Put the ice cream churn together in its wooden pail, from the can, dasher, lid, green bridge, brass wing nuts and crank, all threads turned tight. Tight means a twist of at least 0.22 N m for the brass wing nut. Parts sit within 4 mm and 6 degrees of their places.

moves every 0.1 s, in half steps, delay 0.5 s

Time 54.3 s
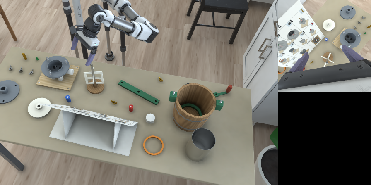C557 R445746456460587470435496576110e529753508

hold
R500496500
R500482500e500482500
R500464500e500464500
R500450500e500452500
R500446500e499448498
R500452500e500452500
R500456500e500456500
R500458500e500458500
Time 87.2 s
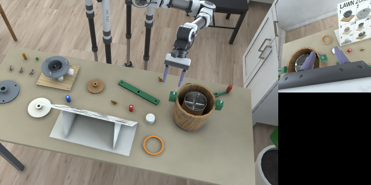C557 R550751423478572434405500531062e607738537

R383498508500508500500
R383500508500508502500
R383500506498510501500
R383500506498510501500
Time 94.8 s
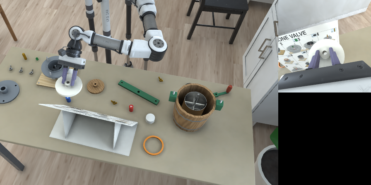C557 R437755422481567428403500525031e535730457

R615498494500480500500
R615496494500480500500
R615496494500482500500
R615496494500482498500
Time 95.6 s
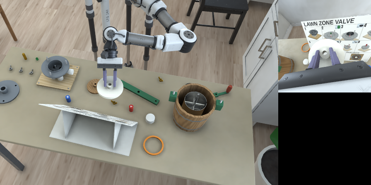C557 R485754420501567426400500498031e571732473

R615496494500482500500
R616496496500480498500
R616496496500480498500
R614496496500480500500
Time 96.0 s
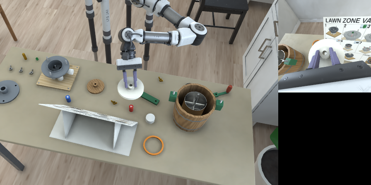C557 R510753419511567427401500485031e586733486

R614496496500482500500
R614496496498482500500
R614496496498480500500
R614496496500480500500
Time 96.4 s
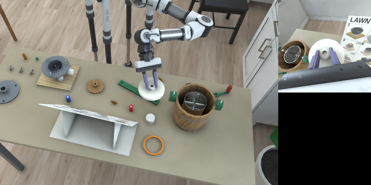C557 R534752417521567429404500471031e596734502

R612498497500482500500
R606500498500484500500
R593504499500486498500
R563512497500490498500e505498520
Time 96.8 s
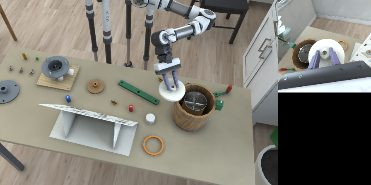C557 R558752416531567432409500459031e602735516

R533520498
R513516499
R504506501
hold
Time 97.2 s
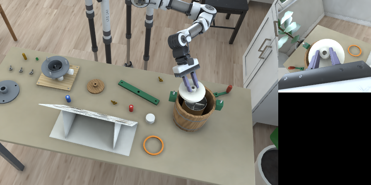C557 R581752416539567437415500447031e605736525

hold
R498508500
R498514500
R498520500
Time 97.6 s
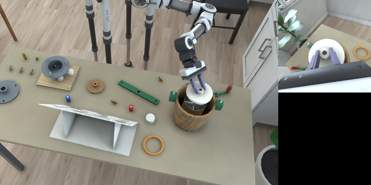C557 R587755415541567438417500445031e606737529

R500520500
R500520500
R500522500
R500526500
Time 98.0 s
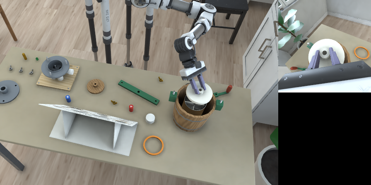C557 R587756415541567438417500445031e606737529

R500530500
R500536500
R500542500
R500540500
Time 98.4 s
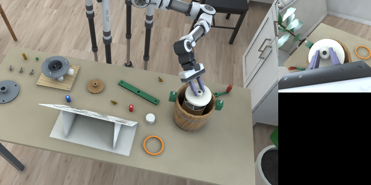C557 R587760415541567438417500445031e605739529

R500534500
R500526500
R500520500
hold
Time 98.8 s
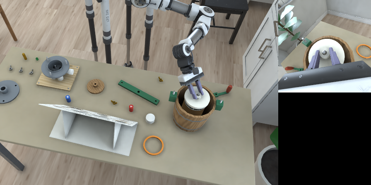C557 R587767415541567438417500445031e605743530

R500504500
hold
hold
R500500500500500500519
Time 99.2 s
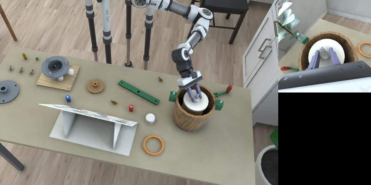C557 R587774415541567438417500445031e604747531

hold
hold
hold
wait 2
R496488509
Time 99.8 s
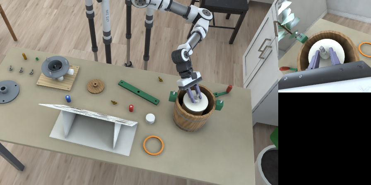C557 R587775415541567438417500445031e604748532

R489472518500500500514
R480452530
R472440536500498500500
R453440540501494502500e507464489
R432450541503490503500e502468468
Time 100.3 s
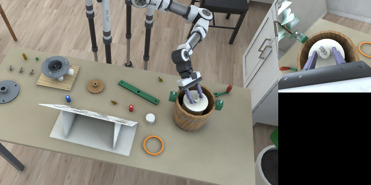C557 R587774415541567438417500445050e604748532

R415470545505488503500e500458452
R404488546505488503500e500430444
R401498549505488503500e497404439
R401502549505486503500
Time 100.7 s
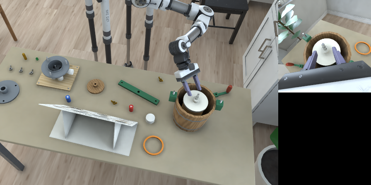C557 R582764422542567438417500444050e605745533

R401508549505486503500e471394417
R401518549505488505500e461378416
R407532549505488503500e446388410
R410550545505488505500e433420405
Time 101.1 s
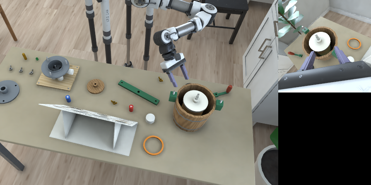C557 R565758431545569444422500438064e605734525

R422566540505486505500e423436404
R432578534505486505500e428474410
R443590529505488505500e430506416
R452598525505488505500e435528424
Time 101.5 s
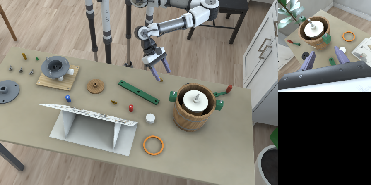C557 R544761442548572450428500431064e600713509

R457600524503486505500e443552430
R457598524503486505500e451576440
R461594523503488505500
R464586520503490505500
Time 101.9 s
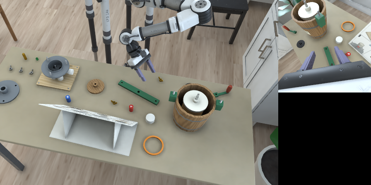C557 R529775450551575457435500424064e586701489

R472564514503492505500
R481542510
R492522506
hold
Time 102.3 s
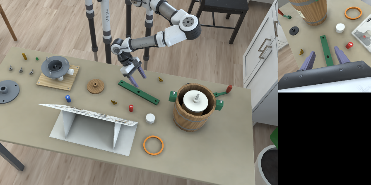C557 R520796455552577463443500418064e573711474

R500500500
hold
R500500498
R505510495
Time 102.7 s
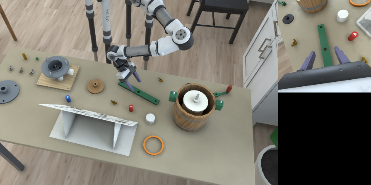C557 R515808458552579467446500416064e567724469

R513522491
R519536488
R522544487500498498500
R519542488
R515532491
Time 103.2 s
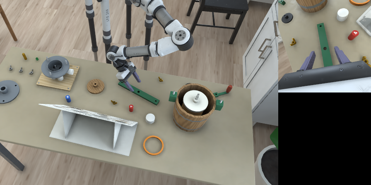C557 R515809458552579467446500416064e566725469

R508516494
hold
hold
R500500500500500502460
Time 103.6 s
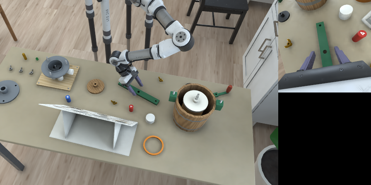C557 R519816455553578468447501415064e568727470

hold
R500500500500500500500
hold
hold
hold
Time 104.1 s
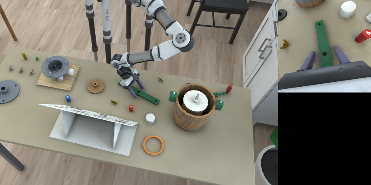C557 R520819454553578468447501415064e568729470

hold
hold
hold
hold
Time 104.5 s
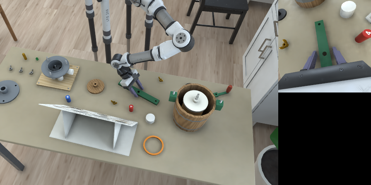C557 R520819454553579468447501415044e568729471

R500484500
R502464500
R505438497
R505416495500498500500
R510402494500494500500
R514394493500490500500e521430522
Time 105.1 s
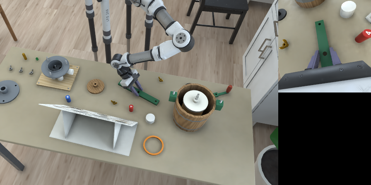C557 R520819454553579468447501415034e568729471

R516392494500490500500e513408524
R516392494500490498500e504392526
R517392492499490498500e507408531
R519392488498490500500e514424541
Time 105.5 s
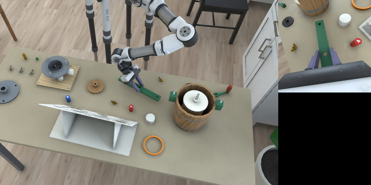C557 R521805454553579468448501415034e571722472

R529398485500490500500e525438548
R543404478500490498500
R560420468500490498500e538474555
R572436458498490500500e544492556
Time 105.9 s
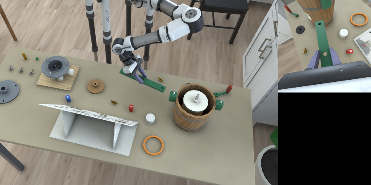C557 R524783452555579472454501411034e575704478

R586460452498490500500
R593476449499490498500
R594490447500492498500
R594496447500492500500
